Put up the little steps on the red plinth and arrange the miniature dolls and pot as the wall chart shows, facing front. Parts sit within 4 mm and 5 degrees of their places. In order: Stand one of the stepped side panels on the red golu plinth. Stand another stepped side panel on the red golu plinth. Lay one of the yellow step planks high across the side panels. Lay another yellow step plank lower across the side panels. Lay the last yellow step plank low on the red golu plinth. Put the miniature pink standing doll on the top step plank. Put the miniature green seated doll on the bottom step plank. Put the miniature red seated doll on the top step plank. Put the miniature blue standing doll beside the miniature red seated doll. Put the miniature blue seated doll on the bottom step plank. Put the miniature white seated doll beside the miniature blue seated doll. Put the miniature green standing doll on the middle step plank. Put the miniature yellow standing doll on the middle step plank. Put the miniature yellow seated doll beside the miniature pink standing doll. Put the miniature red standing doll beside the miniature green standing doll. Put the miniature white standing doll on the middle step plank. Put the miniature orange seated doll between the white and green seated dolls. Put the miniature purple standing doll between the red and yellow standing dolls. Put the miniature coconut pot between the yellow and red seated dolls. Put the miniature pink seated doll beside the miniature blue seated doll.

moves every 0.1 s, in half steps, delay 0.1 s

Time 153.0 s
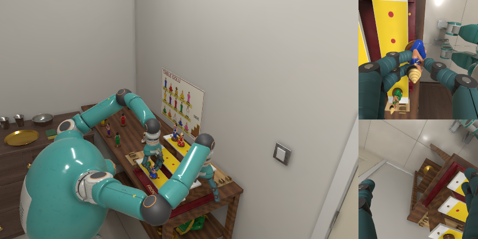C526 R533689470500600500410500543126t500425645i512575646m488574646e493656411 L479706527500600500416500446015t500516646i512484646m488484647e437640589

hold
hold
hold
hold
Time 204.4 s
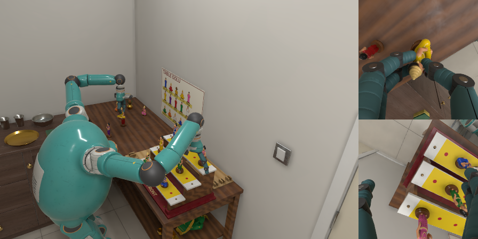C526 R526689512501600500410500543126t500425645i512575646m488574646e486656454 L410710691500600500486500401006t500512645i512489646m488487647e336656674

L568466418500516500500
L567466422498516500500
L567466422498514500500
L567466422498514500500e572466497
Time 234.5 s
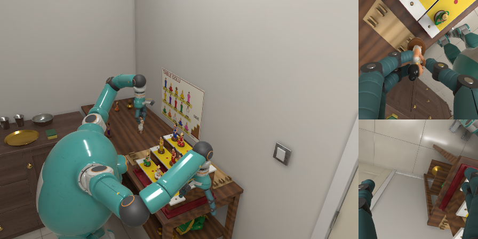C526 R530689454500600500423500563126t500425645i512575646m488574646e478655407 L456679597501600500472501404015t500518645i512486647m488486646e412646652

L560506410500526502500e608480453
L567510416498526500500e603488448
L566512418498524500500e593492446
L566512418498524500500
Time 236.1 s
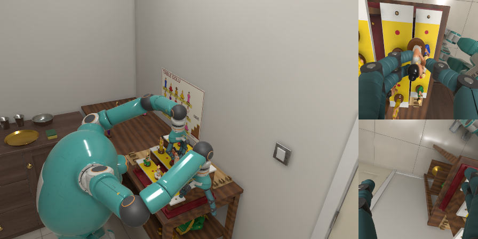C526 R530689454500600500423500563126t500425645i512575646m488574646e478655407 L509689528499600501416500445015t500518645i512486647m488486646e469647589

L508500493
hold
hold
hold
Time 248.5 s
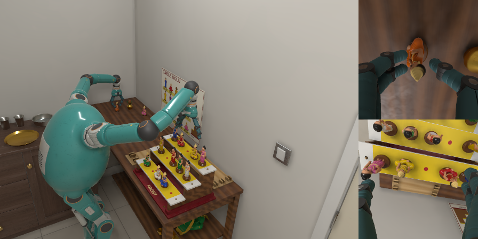C526 R522673566500600500427500568126t500425645i512575646m488574646e475648517 L378747796500600500587500549030t500524646i512477647m488477646e338673735

Lt500495500i500505500m500504500
Lt500495500i500505500m500504500
Lt500495500i500505500m500504500
Lt500495500i500505500m500504500
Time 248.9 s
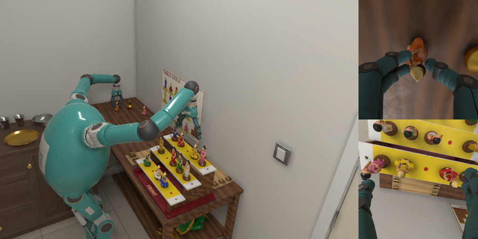C526 R522673566500600500427500568126t500425645i512575646m488574646e475648517 L378747796500600500587500549018t500518646i512483647m488482646e338673735

Lt500495500i500506500m500504500
Lt500499500i500503500m500504500
Lt500497499i500502499m500501500
Lt500493497i500505497m500504498
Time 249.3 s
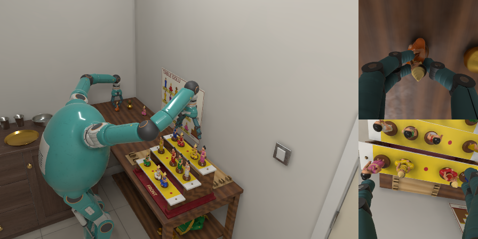C526 R522673566500600500427500568126t500425645i512575646m488574646e475648517 L378747796500600500587500549012t500515646i512487648m488485647e338673735

Lt500489495i500508496m500506497
L500492500t500488495m500507497
L500478500i500509497m500508497
L501458494
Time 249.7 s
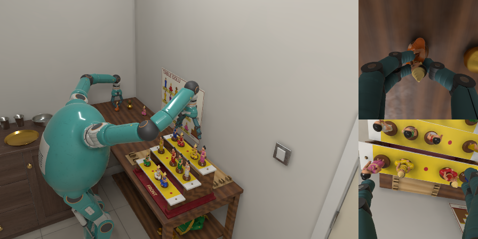C526 R522673566500600500427500568126t500425645i512575646m488574646e475648517 L378746796500600500587500549010t500513645i512487646m488485646e338672735

L505442485
L513444466500498500500
L524462442500496500500
L533478421500496500500
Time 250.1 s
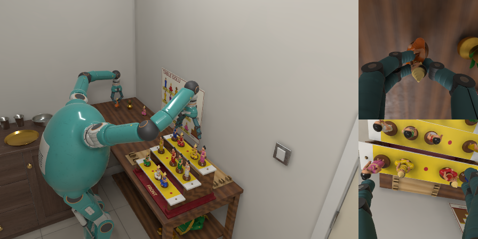C526 R522672566500600500427500568126t500425645i512575646m488574646e475648517 L380735791500600500587500550009t500513645i512488647m488485646e332666733

L540482408500496500500
L541482404500494500500
L541480402498494500500
L541482400498494500500
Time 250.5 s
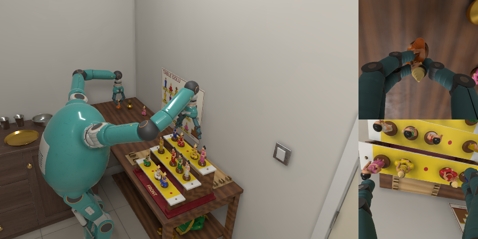C526 R522673566500600500427500568126t500425645i512575646m488574646e475648517 L387731774500600501585500552009t500513645i512488647m488485646e326663731

L541482400498494500500
L541480402498494500500
L541480404498494500500e509486498
L541482402498494500500
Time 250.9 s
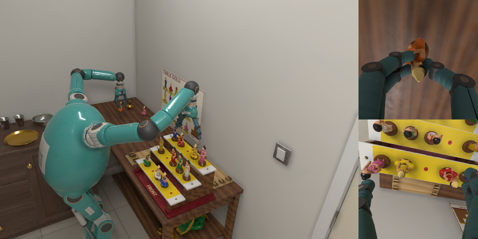C526 R522673566500600500427500568126t500425645i512575646m488574646e475648517 L397727749500600501582500557009t500513645i512488647m488485646e326660730

L543480403498494500500
L541482402498496500500
L541482402498496500500
L541480400498494500500
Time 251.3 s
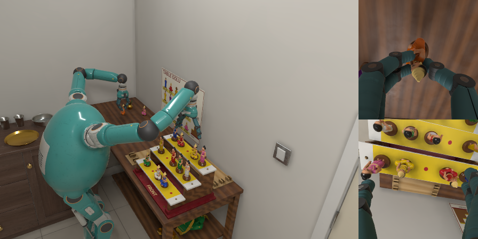C526 R522672566500600500427500568126t500425645i512575646m488574646e475648517 L405723731500600500581500559009t500513645i512488647m488485646e330659730

L541482402500494500500
L541482402500494500500
L541480402498494500500e569486502
L541480402498494500500e577480496
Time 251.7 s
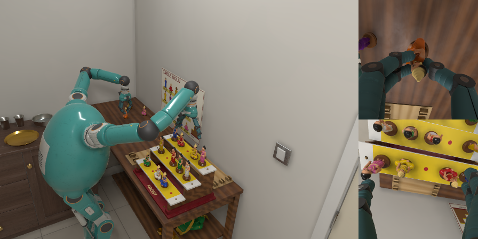C526 R522672566500600500427500568126t500425645i512575646m488574646e475648517 L413719709500600501578500563009t500513645i512488647m488485646e342658732

L541482402498494500500
L541484402498494500500
L541482402498494500500
L541480402500494500500
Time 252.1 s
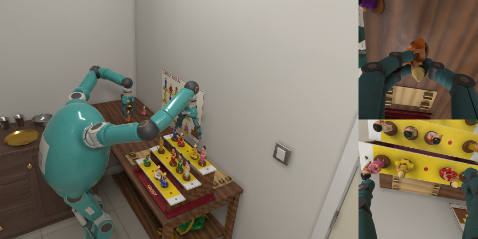C526 R522673566500600500427500568126t500425645i512575646m488574646e475647517 L422715688500600500575500566009t500513645i512488647m488485646e361654730

L541480402500494500500e592472460
L541480400
L541480402498496498500
L541482402498494500500
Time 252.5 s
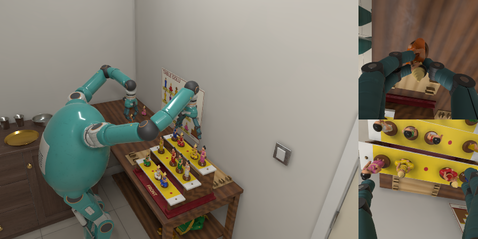C526 R522673566500600500427500568126t500425645i512575646m488574646e475647517 L432710664500600501572500569009t500513645i512488647m488485646e386648719

L541480402498494500500
L541480402498494500500
L539480402500494500500
L539482404500494498500
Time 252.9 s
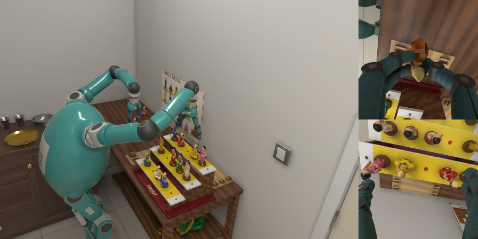C526 R522673566500600500427500568126t500425645i512575646m488574646e475647517 L441706642499600500569500573009t500513645i512488647m488485646e403644703

L538482408498496498500
L532486425498496500500
L521490449
L512494472
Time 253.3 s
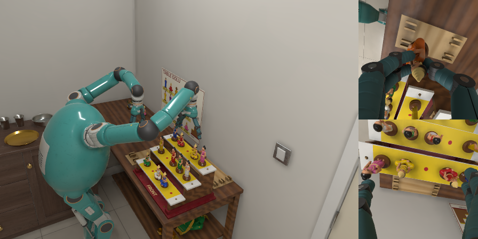C526 R522673566500600500427500568126t500425645i512575646m488574646e475647517 L448703625500600500567500575009t500513645i512488647m488485646e411643690

hold
L500498498
hold
hold
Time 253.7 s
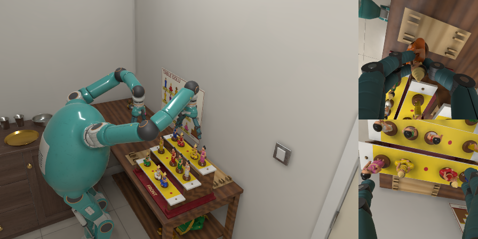C526 R522673566500600500427500568126t500425645i512575646m488574646e475647517 L449702622500600500566500575009t500513645i512488647m488485646e412642687

B499499500
B498495500
B496491500
B493486500
B490481499
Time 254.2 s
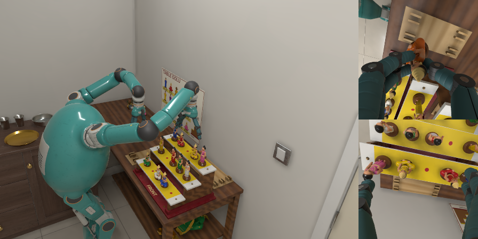C526 R522672563500600500427500568126t500425645i512575646m488574646e476647513 L449702619500600500566500575009t500513645i512488647m488485646e413642683

B489477499
B487474499
B485470500
B484467500
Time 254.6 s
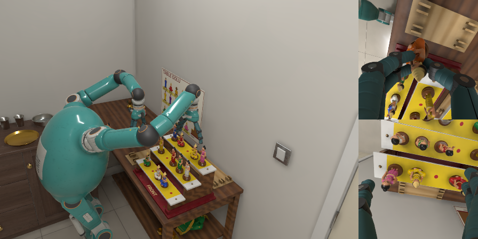C526 R523672553500600500427500568126t500425645i512575646m488574646e477647504 L451702609500600500567500575009t500513645i512488647m488485646e414642674

B483466499
L500500498 B482464499
B482463499
B482463500
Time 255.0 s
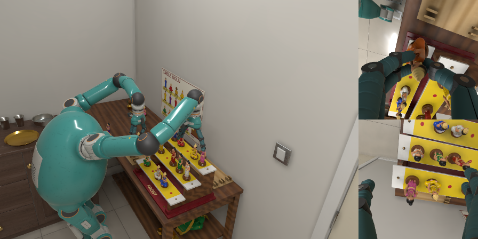C526 R525672534500600500427500568126t500425645i512575646m488574646e479647483 L453702590500600500567500575009t500513645i512488647m488485646e417642653

B482463499
B482464499
B483466499
B484468500
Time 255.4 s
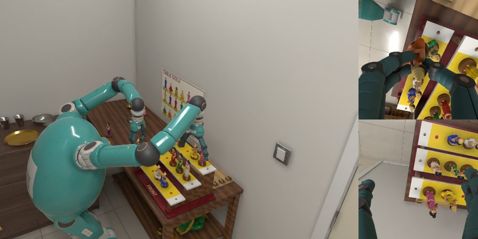C526 R527673516500600500427500569126t500425645i512575646m488574646e481647465 L455703572500600500567500574009t500513645i512488647m488485646e419642636

B485471500
B487475500
B489478499
B491482499
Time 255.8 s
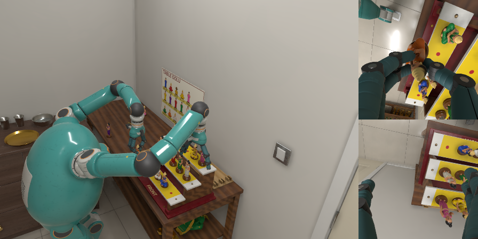C526 R528673503500600500427500569126t500425645i512575646m488574646e482647455 L456702559500600500567500574009t500513645i512488647m488485646e420642625

B493487500
B496491500
hold
hold
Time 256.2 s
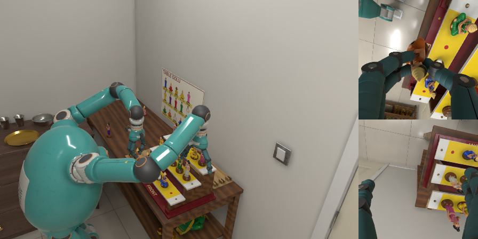C526 R529673496500600500427500569126t500425645i512575646m488574646e482647448 L457702552500600500567500574009t500513645i512488647m488485646e421642618

hold
hold
hold
hold
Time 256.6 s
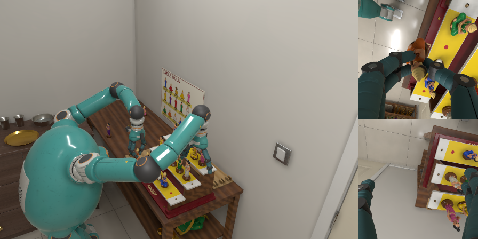C526 R529672496500600500427500569126t500425645i512575646m488574646e482647448 L457702553500600500567500574009t500513645i512488647m488485646e421642618

hold
hold
L509510508500496500500
L519522516500492500500
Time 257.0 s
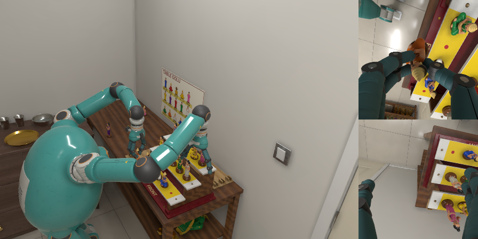C526 R529672496500600500427500569126t500425645i512575646m488574646e482647448 L457703553500600500567500574009t500513645i512488647m488485646e421642618

L535538528500488500500
L547550539500486498500
L551556539500488498500
L548552535
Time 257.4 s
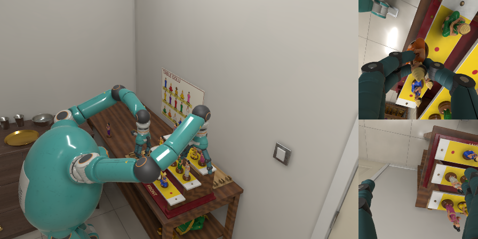C526 R529673496500600500427500569126t500425645i512575646m488574646e482647448 L467713560500600500559500581009t500513645i512488647m488485646e423649621

L543550529500496500500
L539546527
L527540518
L515532507
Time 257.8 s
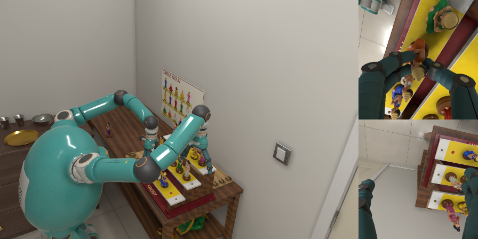C526 R529673496500600500427500569126t500425645i512575646m488574646e482647448 L475722565500600500558500582009t500513645i512488647m488485646e425655621

L505524503
L502518502
L500510500
hold
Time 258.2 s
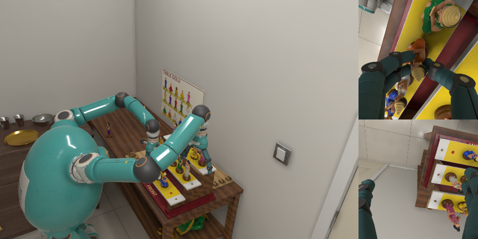C526 R529672496500600500427500569126t500425645i512575646m488574646e482647448 L476727566500600500558500582009t500513645i512488647m488485646e426658621

hold
Lt500495498i500504499m500504499
Lt500501500i500500501m500500501
Lt500502500i500498500m500498500
Lt500503500i500497500m500497500
Lt500503500i500496499m500496499
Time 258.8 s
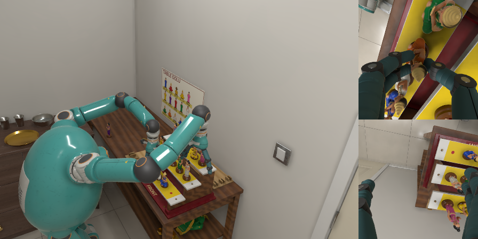C526 R529673496500600500427500569126t500425645i512575646m488574646e482647448 L476727566500600500558500582013t500515645i512486647m488484647e426658621

Lt500509500i500491500m500492500
L498500500m500494500
Lt500506500m500497500
hold
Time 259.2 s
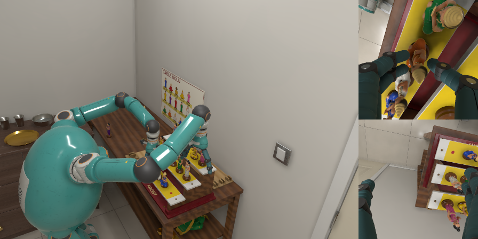C526 R529672496500600500427500569126t500425645i512575646m488574646e482647448 L476728566500600500558500582029t500524645i512478647m488477646e426658621

hold
L500492500
L500478500
L500458500
L500438500
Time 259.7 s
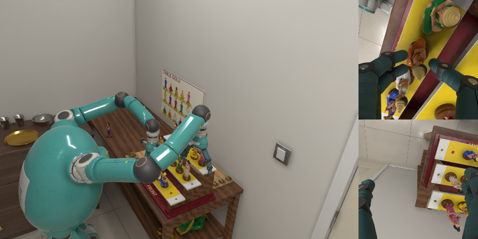C526 R529673496500600500427500569126t500425645i512575646m488574646e482647448 L476724566500600500558500582030t500524646i512477647m488477646e425656621

L497434505
L489448512500502500500
L477472530502504500500
L463492549500506500500
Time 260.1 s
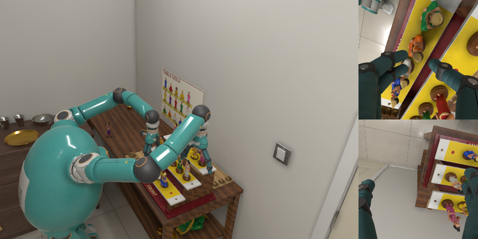C526 R529672496500600500427500569126t500425645i512575646m488574646e482647448 L475713567501600500558500581030t500524646i512477647m488477646e423651622

L449506567500508500500
L440510579500510500500
L438510583500510502500
L437510585500510502500
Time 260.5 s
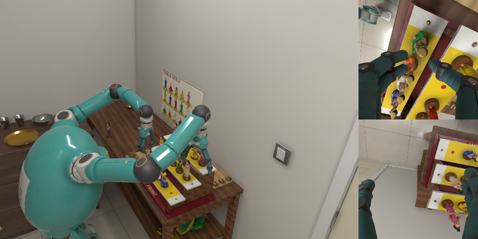C526 R529673496500600500427500569126t500425645i512575646m488574646e482647448 L465713581501600500563499578030t500524646i512477647m488477646e413650636

L437508585502510502500
L438508583502508500500e418502558
L436510583500508500500e411502553
L435510584500510502500
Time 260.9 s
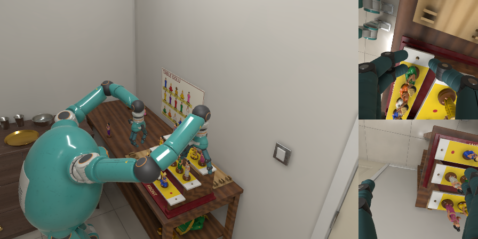C526 R529673496500600500427500569126t500425645i512575646m488574646e482647448 L449715601501600500569499573030t500524646i512477647m488477646e391652654

L435510584502510502500
L438510583502510502500
L438508583500510502500
L437508585500510500500
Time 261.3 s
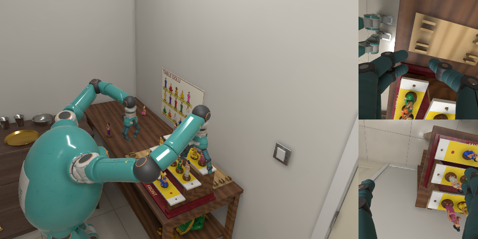C526 R529673496500600500427500569126t500425645i512575646m488574646e482647448 L437717618500600500573499568030t500524646i512477647m488477646e376654661

L437508585500510500500
L436508583502510500500
L436510583502510502500
L437510585500510502500
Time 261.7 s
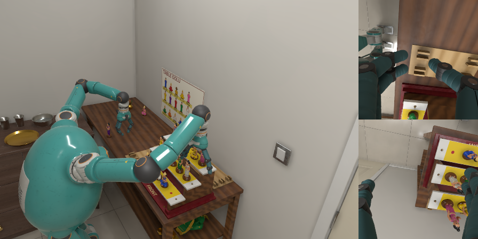C526 R529673496500600500427500569126t500425645i512575646m488574646e482647448 L421719638501600500579499561030t500524646i512477647m488477646e348657663

L437508585500508500500
L435508584502508500500
L436510583502510500500
L438510583502510502500
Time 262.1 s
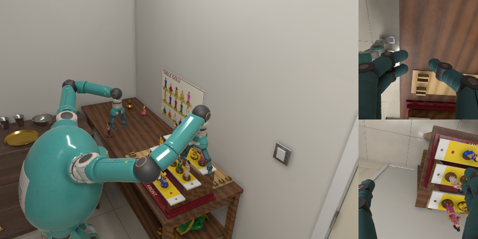C526 R529672496500600500427500569126t500425645i512575646m488574646e482647448 L409721654501600500582500557030t500524646i512477647m488477646e334658661

L437508585500510502500
L437508585500510500500
L438508581502510500500
L441508577502510500500
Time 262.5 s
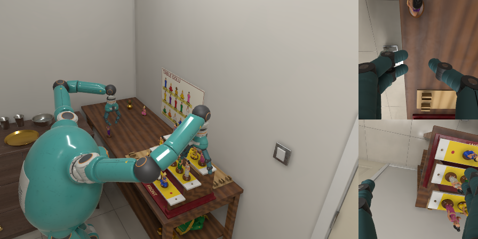C526 R529673496500600500427500569126t500425645i512575646m488574646e482647448 L394723675500600499587500550030t500524646i512477647m488477646e321658655

L450508565502508500500
L466506544500506500500
L483502523
L494500509
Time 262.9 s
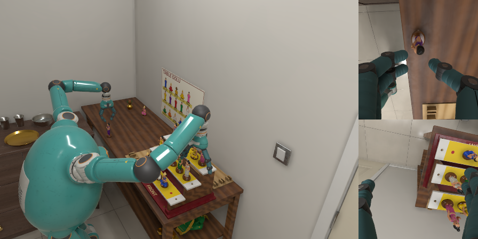C526 R529672496500600500427500569126t500425645i512575646m488574646e482647448 L385724687501600500589500545030t500524646i512477647m488477646e318657654

hold
L500500500
hold
L502506498t500503500i500497500m500497501
L505516497500502500500
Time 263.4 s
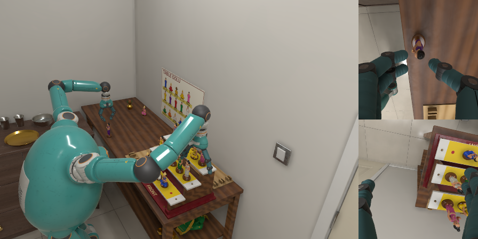C526 R529673496500600500427500569126t500425645i512575646m488574646e482647448 L384724688501600500589500545030t500524646i512477647m488477646e318657654

L505530495m500497500
L503544495
L503554496
L502556500
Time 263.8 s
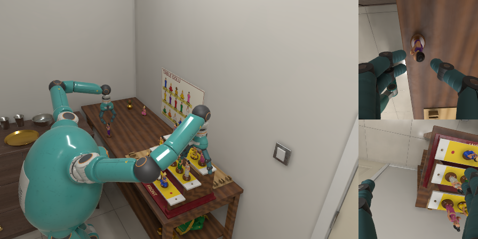C526 R529673496500600500427500569126t500425645i512575646m488574646e482647448 L385730687500600500590500544035t500527646i512474647m488475647e319658654

L500548500
L500536500
L500524500502502500500
L500510500
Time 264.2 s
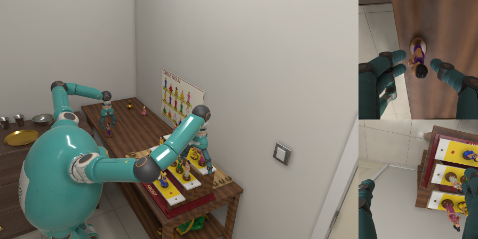C526 R529673496500600500427500569126t500425645i512575646m488574646e482647448 L385741687500600499590500544036t500527646i512474647m488474646e321659656

hold
hold
Lt500496500i500505499m500504500
Lt500495500i500506499
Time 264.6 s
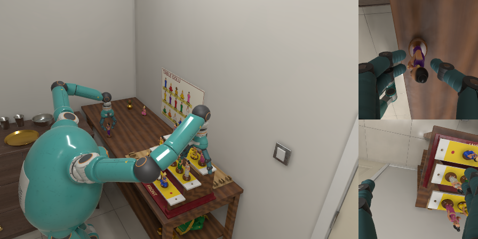C526 R529672496500600500427500569126t500425645i512575646m488574646e482647448 L385742687500600500590500543036t500527646i512474647m488474646e321660656

Lt500495500i500506500m500504500
Lt500495500i500505500m500504500
Lt500495500i500504500m500504500
Lt500495500i500505500m500504500
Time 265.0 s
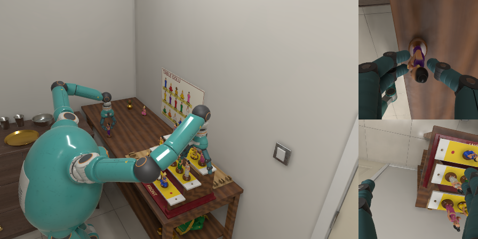C526 R529673496500600500427500569126t500425645i512575646m488574646e482647448 L385742687500600500590500543024t500521645i512481647m488479646e321660656

Lt500495500i500505500m500504500
Lt500495500i500505500m500504500
Lt500499500i500501500m500504500
Lm500504501
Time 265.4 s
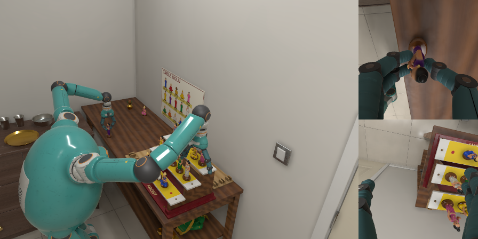C526 R529673496500600500427500569126t500425645i512575646m488574646e482647448 L385742687500600500590500543015t500516646i512484647m488484646e321659656

Li500500499m500502500
Lt500494498i500505498m500502499
Lt500490497i500508498m500504498
Lt500487495i500510497m500506497
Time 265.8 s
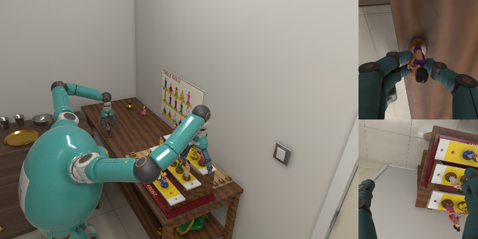C526 R529673496500600500427500569126t500425645i512575646m488574646e482647448 L385742687500600500590500543013t500515646i512485647m488485647e321660656

L500498500m500507497
L500484500i500510497
L500468498
L506448491
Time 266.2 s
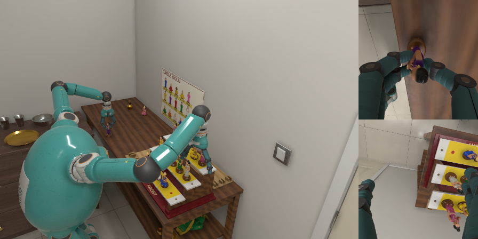C526 R529673496500600500427500569126t500425645i512575646m488574646e482647448 L385740687500600500590500543012t500514645i512485647m488486646e321659656

L513434478500498500500
L526438452
L538454428
L546462416498498500500
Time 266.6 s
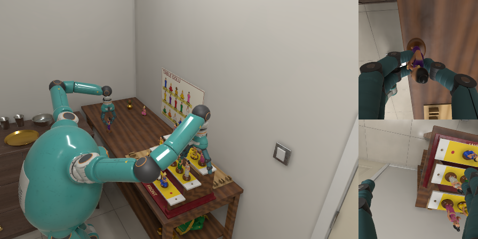C526 R529672496500600500427500569126t500425645i512575646m488574646e482647448 L390727677500600501590500544011t500514645i512486647m488486646e320657654

L549462412
L549460412500498500500
L550460410500498500500
L550462410498498502500
